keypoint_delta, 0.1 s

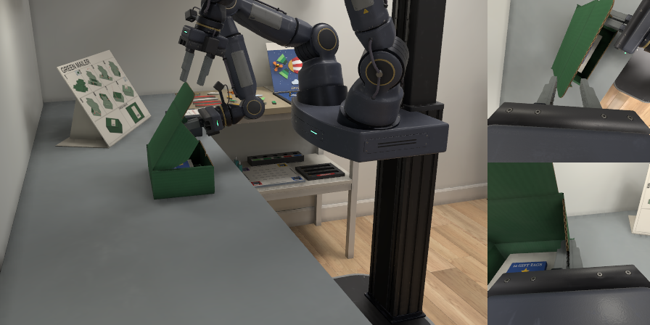R -195 410 1498, -95 19 -24, -24 -1 97, 2. L -132 243 1359, -33 94 -6, 79 30 54, 40. Base. Camera 530, 0 33 95, 100 2 0

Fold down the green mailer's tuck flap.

R499500500502501495500501504 L456493509525502487509508517 B500500500
